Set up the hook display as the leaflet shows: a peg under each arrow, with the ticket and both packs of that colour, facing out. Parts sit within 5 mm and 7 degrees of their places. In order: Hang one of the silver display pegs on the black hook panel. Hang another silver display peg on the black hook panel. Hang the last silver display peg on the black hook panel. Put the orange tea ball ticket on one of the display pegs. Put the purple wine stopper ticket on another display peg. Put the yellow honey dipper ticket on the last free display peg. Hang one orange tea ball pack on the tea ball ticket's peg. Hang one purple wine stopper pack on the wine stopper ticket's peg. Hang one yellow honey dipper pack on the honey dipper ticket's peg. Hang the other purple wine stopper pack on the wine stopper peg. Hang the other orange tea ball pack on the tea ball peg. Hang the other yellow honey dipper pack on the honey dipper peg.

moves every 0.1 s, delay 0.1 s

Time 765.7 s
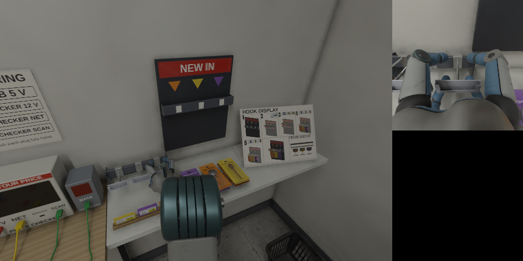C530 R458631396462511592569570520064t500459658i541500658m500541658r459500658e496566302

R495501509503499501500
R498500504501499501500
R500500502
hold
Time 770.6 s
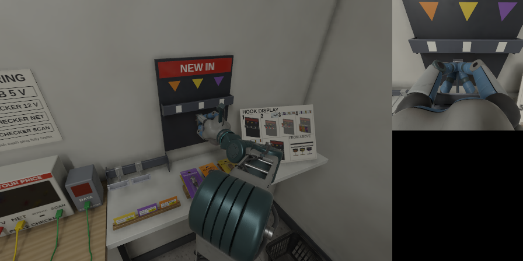C530 R512575409461507592567570523000t500492658i509500657m500510658r490500657e513556290

R544467517
R541468520
R538468523
R530472524
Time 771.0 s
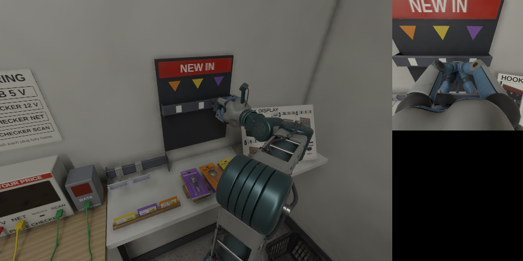C530 R527563416461507592567570523000t500492658i509500657m500510658r490500657e522556298

R521478521
R511485515
R505491509i484501490m501482489r515501491
R502496503
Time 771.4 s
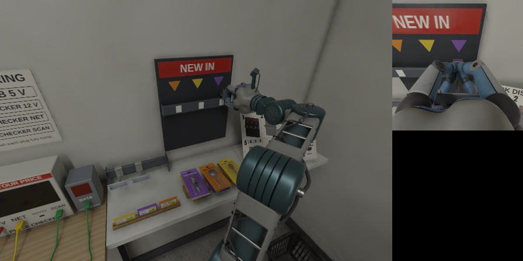C530 R535554424461507592567570523000t500492658i509500657m500510658r490500657e533558307

hold
R500500500i485501491m501482490r515501492
Ri485501491m501482489r515501491
hold
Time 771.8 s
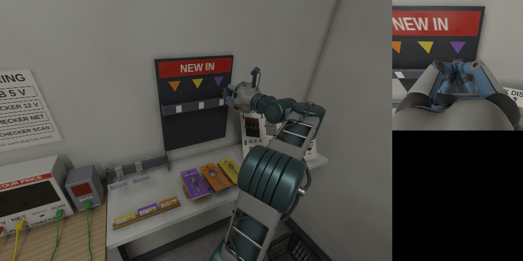C530 R536554425461506592567570523000t500492658i509500657m500510658r490500657e533558308

hold
R497502507
R494505513499500500500i485501491m501482489r515501491e501505510
R493509515498499499500i485501491m501482489r515501491e501506511
R495512511i485501491m501482489r515501492
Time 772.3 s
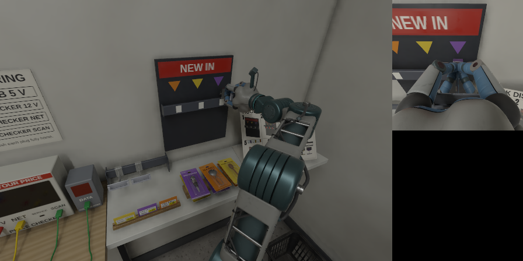C530 R534556428461508592567570523000t500492658i509500657m500510657r490500657e533559311

R498515506i485501491m501482489r515501492
R499518502t500508496i489501494m501487493r509501495
R500517500i489501494m501487493r510501495
R501514500i488501494m501486492r511501494
